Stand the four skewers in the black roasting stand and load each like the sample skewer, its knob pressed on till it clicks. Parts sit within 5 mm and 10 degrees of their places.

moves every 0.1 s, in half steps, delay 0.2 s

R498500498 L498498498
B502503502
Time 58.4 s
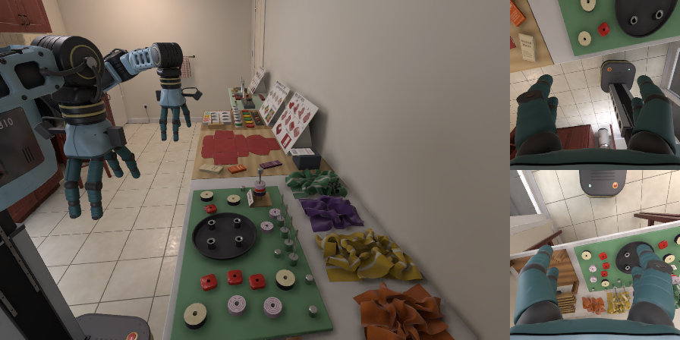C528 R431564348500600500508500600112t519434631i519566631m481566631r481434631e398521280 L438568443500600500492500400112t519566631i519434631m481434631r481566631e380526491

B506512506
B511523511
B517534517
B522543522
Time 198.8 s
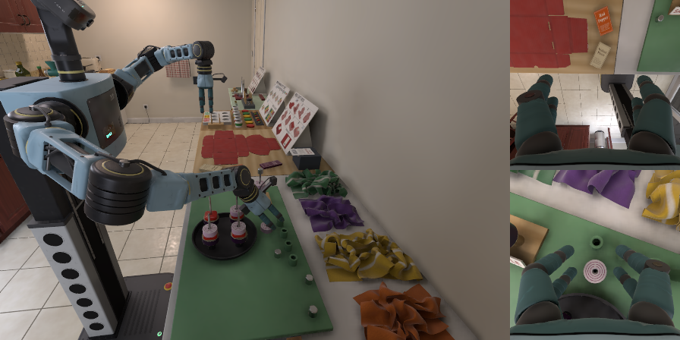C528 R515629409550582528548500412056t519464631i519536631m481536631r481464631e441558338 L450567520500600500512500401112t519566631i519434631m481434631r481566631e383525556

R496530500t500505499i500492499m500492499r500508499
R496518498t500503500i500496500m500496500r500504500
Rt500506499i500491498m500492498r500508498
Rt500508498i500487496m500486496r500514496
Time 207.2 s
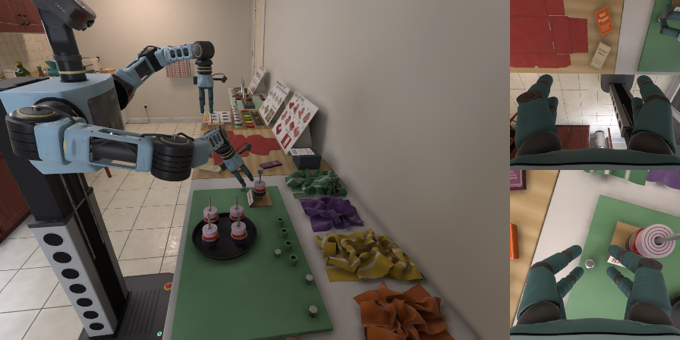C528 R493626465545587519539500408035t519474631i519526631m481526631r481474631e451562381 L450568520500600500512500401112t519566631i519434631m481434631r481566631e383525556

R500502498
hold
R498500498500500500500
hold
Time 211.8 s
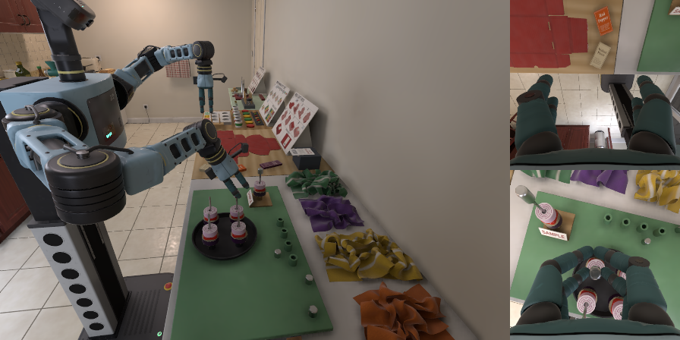C528 R491604411547587518536500407000t519490628i519506627m481516630r481485630e436550330 L450567520500600500512500401112t519566631i519434631m481434631r481566631e383525556

hold
Ri500501500m500490496
Rt500496501i500505502m500494498r500506498
Rt500489502i500513504m500503500r500497500
Rt500485503i500518504m500509501r500491501
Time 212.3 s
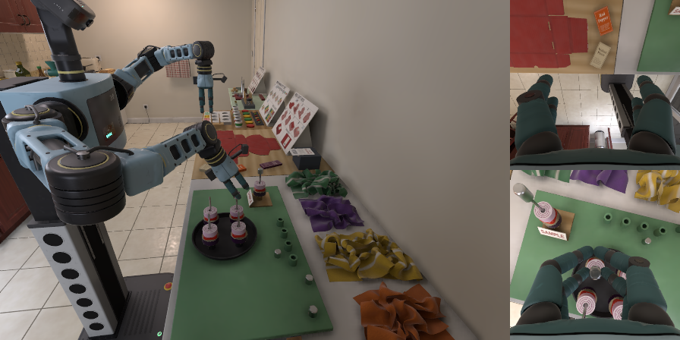C528 R491604410547587518537500407000t519490628i519507627m481516630r481485630e436550330 L450567520500600500512500401112t519566631i519434631m481434631r481566631e383525556

Rt500488502m500510501r500490501
hold
Rm500504500r500496500
R498496500m500501500
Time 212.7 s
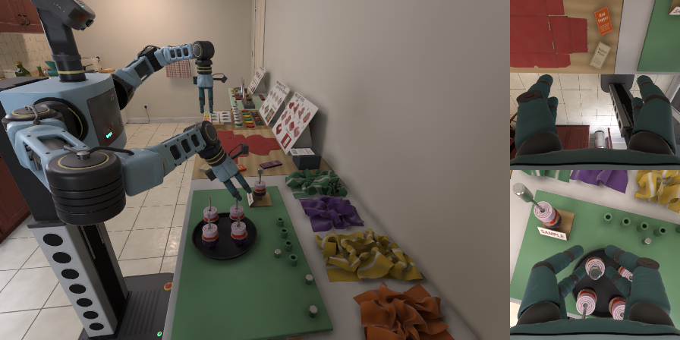C528 R491604410547587518537500407031t519476631i519523631m481524631r481477631e436550330 L450567520500600500512500401112t519566631i519434631m481434631r481566631e383525556

R498482500i500501500
R500466498
R508458488
R520464476
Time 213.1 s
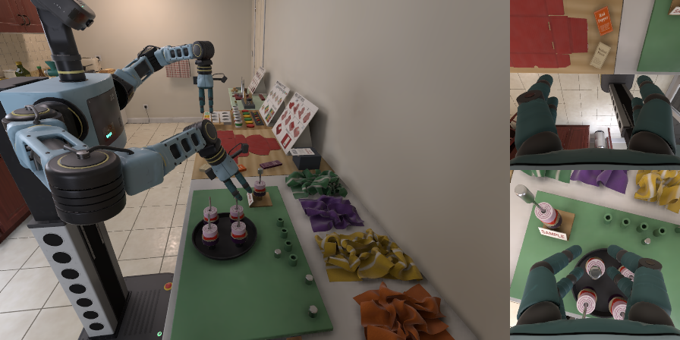C528 R491603411547587518537500407034t519474631i519525631m481526631r481474631e436550330 L450567520500600500512500401112t519566631i519434631m481434631r481566631e383525556

R541484453500500502500
R563504433
R576522419
R580534410
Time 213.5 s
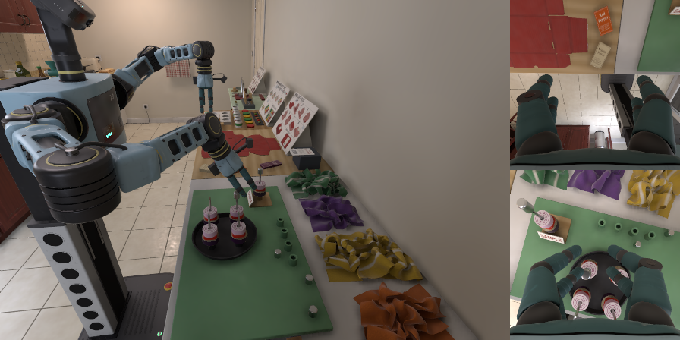C528 R495598406546587518537500407035t519474631i519525631m481526631r481474631e434548328 L450567520500600500512500401112t519566631i519434631m481434631r481566631e383525556

R580542410500500498500
R580546410
R580550410e504508504
R580552412e508514510
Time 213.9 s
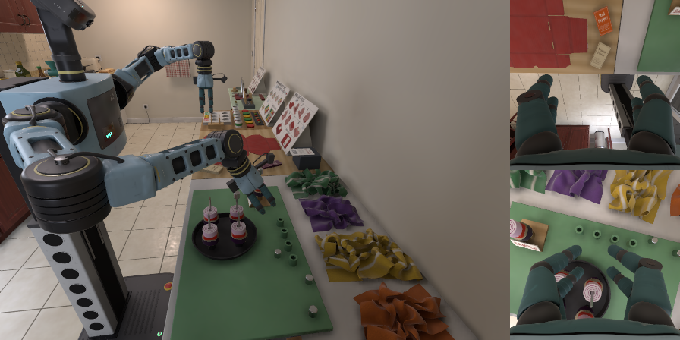C528 R509604392545587519537501407035t519474631i519525631m481526631r481474631e431550326 L450567520500600500512500401112t519566631i519434631m481434631r481566631e383525556

R580554412e516518518
R578558415e520522524
R578560415
R576560417
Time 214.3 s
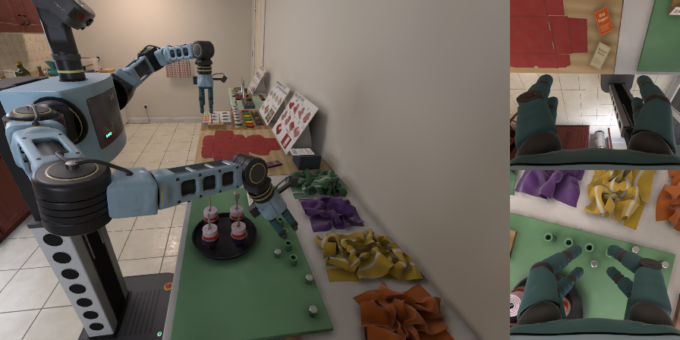C528 R523613377545587519537501407035t519474631i519525631m481526631r481474631e432552327 L450567520500600500512500401112t519566631i519434631m481434631r481566631e383525556

R573558423
R563556431
R543550451
R523540472
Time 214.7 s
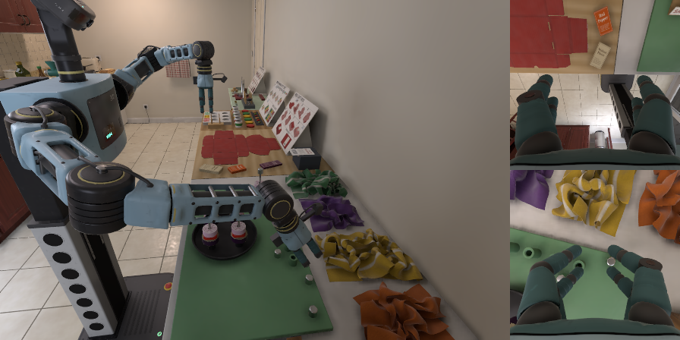C528 R536623363545587519537501407035t519474631i519525631m481526631r481474631e437557333 L450567520500600500512500401112t519566631i519434631m481434631r481566631e383525556

R510524488
hold
hold
hold
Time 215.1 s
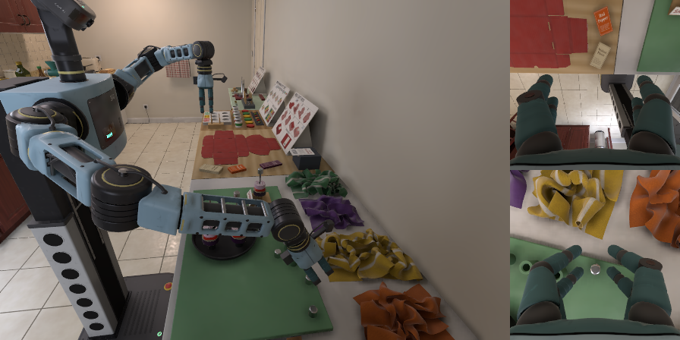C528 R540629358546587519537501407035t519474631i519525631m481526631r481474631e441561339 L450567520500600500512500401112t519566631i519434631m481434631r481566631e383525556

hold
R498516500t500510500i500490500m500489500r500511500
R498530500t500504499i500495499m500495499r500505499
R498536500t500504500i500497500m500496500r500504500
R496530500t500505500i500495500m500495500r500505500
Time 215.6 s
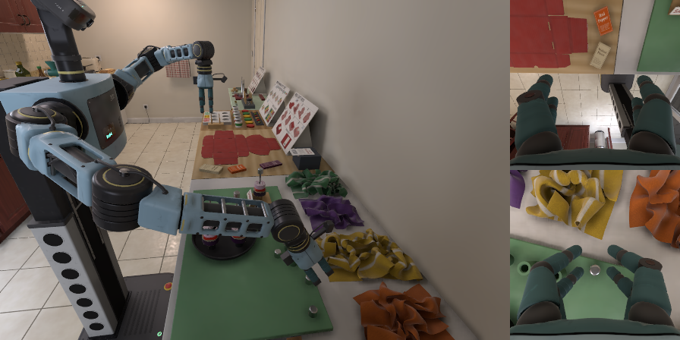C528 R540630358546587518537500407031t519476631i519524631m481524631r481476631e441562340 L450567520500600500512500401112t519566631i519434631m481434631r481566631e383525556

Rt500504500i500496500m500496500r500504500
R496506500t500504500i500496500m500496500r500504500
Rt500502499i500497499m500496499r500504499
Rt500505498i500493497m500491497r500509497
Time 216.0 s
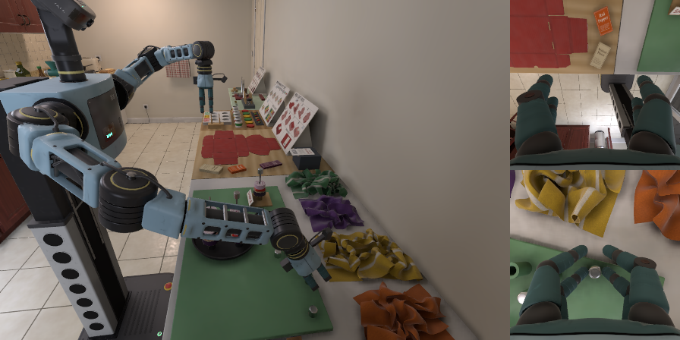C528 R540635358546587519537500407018t519483631i519517631m481517631r481483631e442565342 L450567520500600500512500401112t519566631i519434631m481434631r481566631e383525556

Rt500507497i500489496m500487495r500513495
hold
R496490500
R494476502t500494503i500508504m500500501r500501501
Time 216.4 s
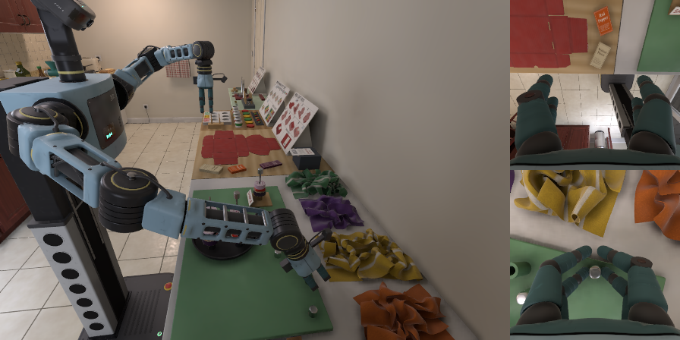C528 R540636358546587518537500407003t519490629i519509628m481516631r481484631e442565342 L450567520500600500512500401112t519566631i519434631m481434631r481566631e383525556

R484458510500500498500t500494503i500509504
R464444523m500499500
R439434537
R417428550m500497499
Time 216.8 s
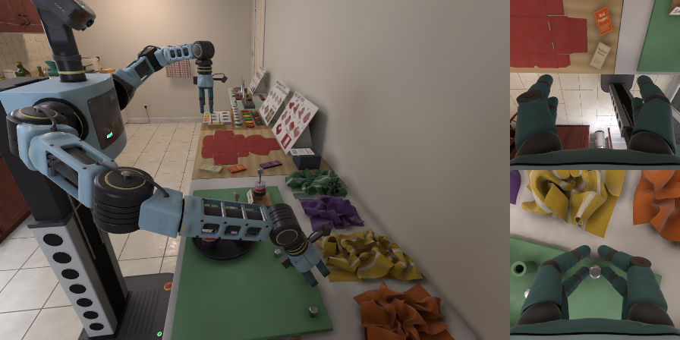C528 R539632359547587518537500407011t519486631i519513630m481517632r481483632e441563340 L450567520500600500512500401112t519566631i519434631m481434631r481566631e383525556

R405426558r500503499
R399426564m500497499
R397428566m500496499
R397430568r500504498
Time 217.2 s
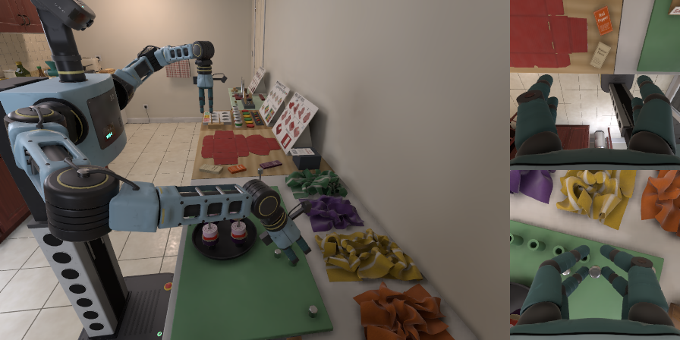C528 R527620367548586518537499407013t519485631i519515631m481517632r481483632e433556328 L450567520500600500512500401112t519566631i519434631m481434631r481566631e383525556

R395432568
R395434568m500496499
R397438564m500495499
R405446560r500504498
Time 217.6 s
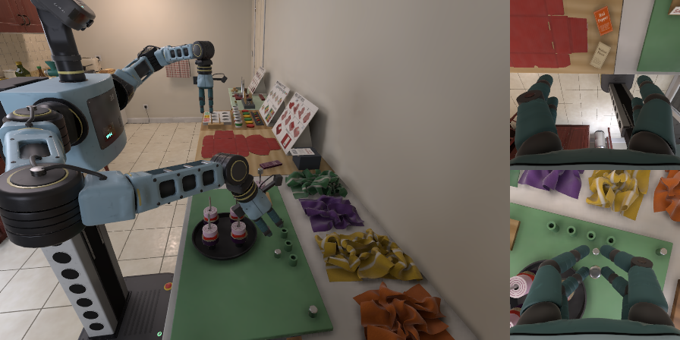C528 R510608379548586518537499407013t519485631i519515631m481517632r481484631e426551321 L450567520500600500512500401112t519566631i519434631m481434631r481566631e383525556

R423462549500500502500
R447482533r500505498
R468498519m500495498
hold
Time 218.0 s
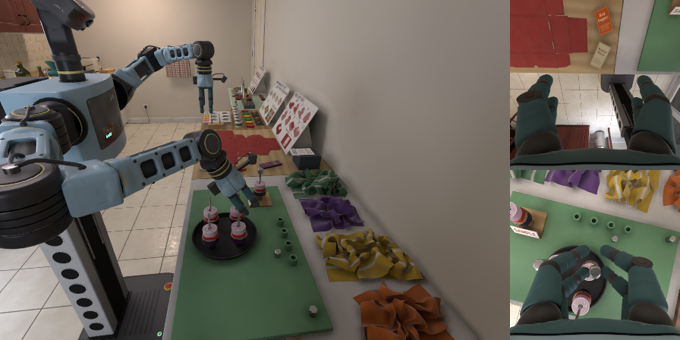C528 R495600388548586518536499407013t519485631i519515631m481516632r481484631e422549318 L450567520500600500512500401112t519566631i519434631m481434631r481566631e384525556

Rm500494498r500506499
hold
hold
Rm500494498
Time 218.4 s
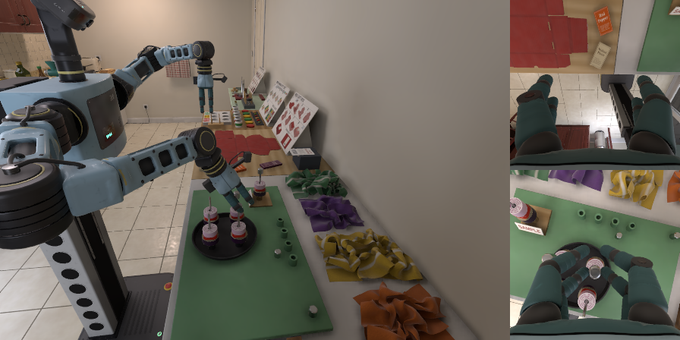C528 R493600390547586518536500407013t519485631i519515631m481516631r481484631e422549318 L450567520500600500512500401112t519566631i519434631m481434631r481566631e384525556

R498500500
R498504500r500507498
R496508498500498502500
R496512498m500493498
R496514498
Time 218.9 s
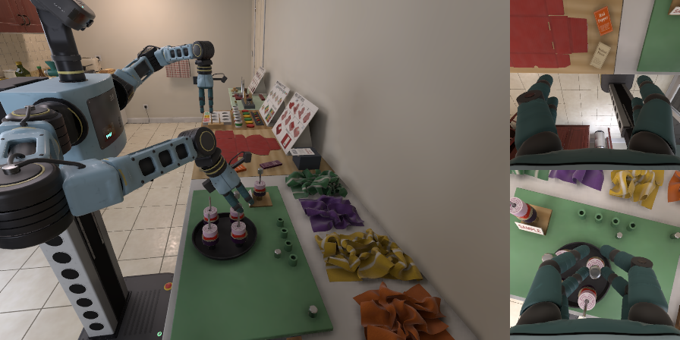C528 R493601390547586518537500407013t519485631i519515631m481516631r481484631e422549318 L450567520500600500512500401112t519566631i519434631m481434631r481566631e383525556

R498514500m500493497r500507498e504496502
R498512500
R500508500
Rr500508497
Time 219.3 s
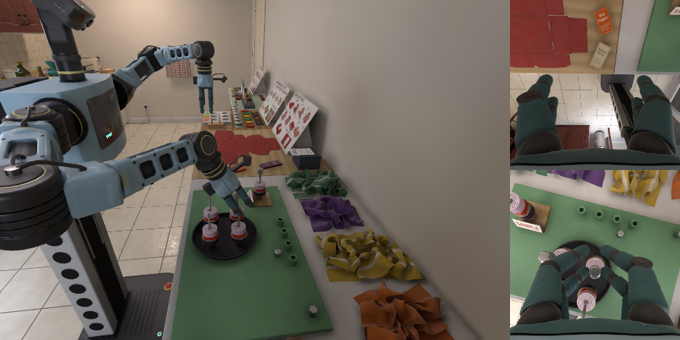C528 R492603390546587519537500407013t519485631i519515631m481516631r481484632e422550318 L450567520500600500512500401112t519566631i519434631m481434631r481566631e383525556

hold
Rm500493498
Rr500508497
hold
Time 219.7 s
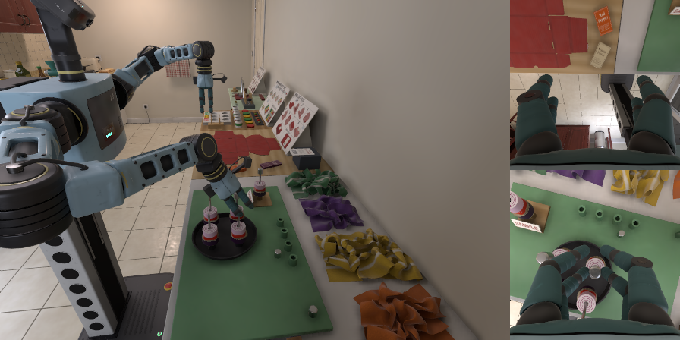C528 R493604390546587519537500407013t519485631i519515631m481516631r481484631e422549318 L450567520500600500512500401112t519566631i519434631m481434631r481566631e383525556

Rt500489500i500511500m500503498r500496498
R498500498500502498500m500505498r500494498
Rm500506499r500493499
Rm500507501r500493501
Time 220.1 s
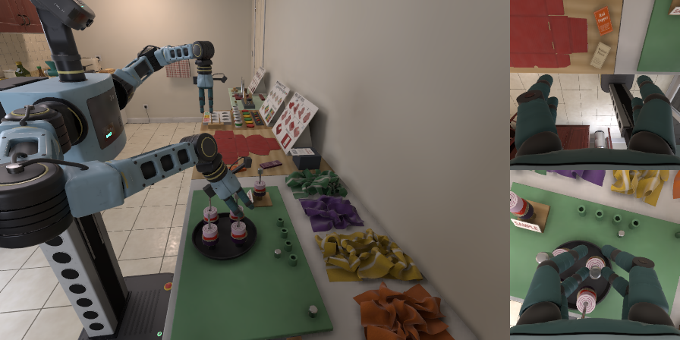C528 R493604390546587518537500407024t519480631i519519631m481517630r481483630e422549318 L450567520500600500512500401112t519566631i519434631m481434631r481566631e384525556

R496498500
hold
Rr500498501
hold
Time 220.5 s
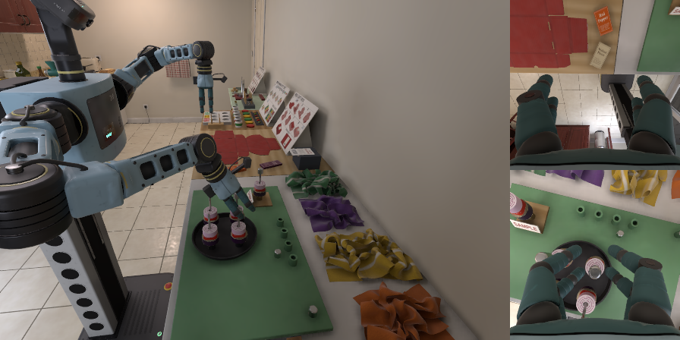C528 R493604390547587518537500407035t519474631i519526631m481524631r481476631e422549318 L450567520500600500512500401112t519566631i519434631m481434631r481566631e383525556

R498488500
R498470500
R506458492
R518458476500502500500
R537474453
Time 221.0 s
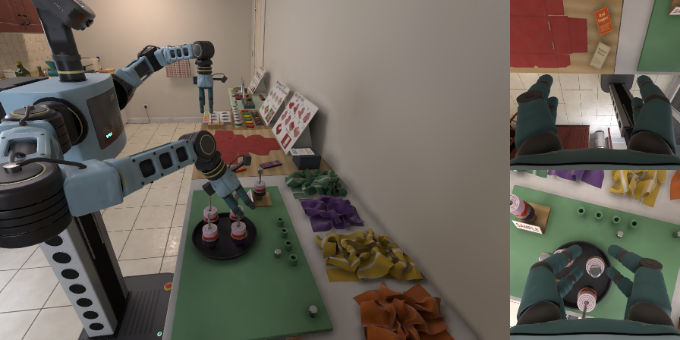C528 R493602390547587518536500407035t519474631i519526631m481525631r481474631e422549318 L450567520500600500512500401112t519566631i519434631m481434631r481566631e383525556

R559494429500506500500
R574514411500506500500
R582530400500508500500
R584540398500508498500
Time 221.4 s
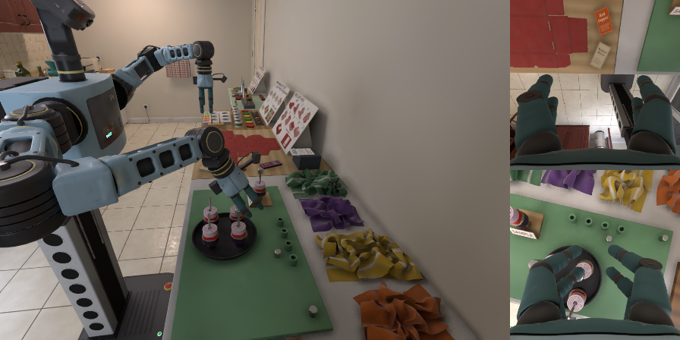C528 R500598382547587517535500406035t519474631i519526631m481525631r481474631e420548317 L450567520500600500512500401112t519566631i519434631m481434631r481566631e383525556

R584546398500508498500
R582550398500508498500
R582554400500508498500
R580560402498508498500
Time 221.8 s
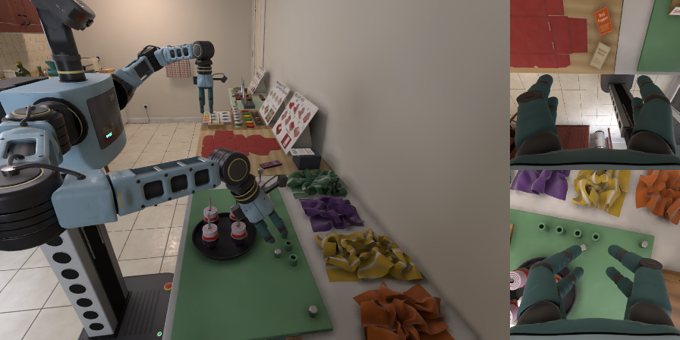C528 R514605365547587516531501405035t519474631i519526631m481525631r481474631e421550318 L450567520500600500512500401112t519566631i519434631m481434631r481566631e383525556

R578564405498508498500
R576568407498508498500
R572574413m500501500
R559574427498506498500
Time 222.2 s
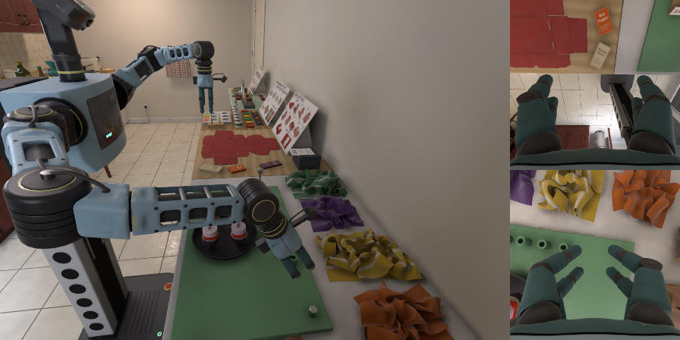C528 R528615348547587514527501404035t519474631i519526631m481525631r481474631e427553322 L450567520500600500512500401112t519566631i519434631m481434631r481566631e383525556

R537568451
R518552474
hold
R500512496
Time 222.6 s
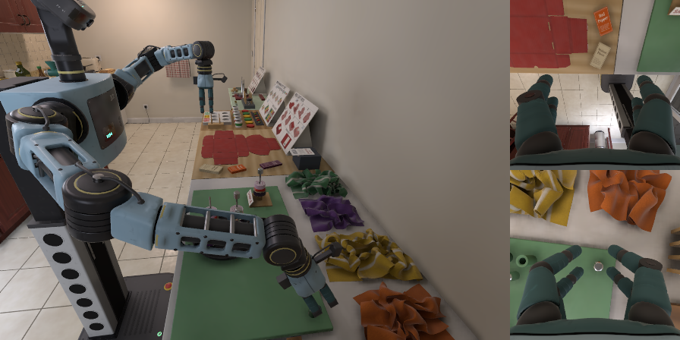C528 R537627337548587513525501403035t519474631i519526631m481526631r481474631e436560332 L450567520500600500512500401112t519566631i519434631m481434631r481566631e383525556

hold
hold
hold
R500516504t500506500i500494500m500495500r500506500
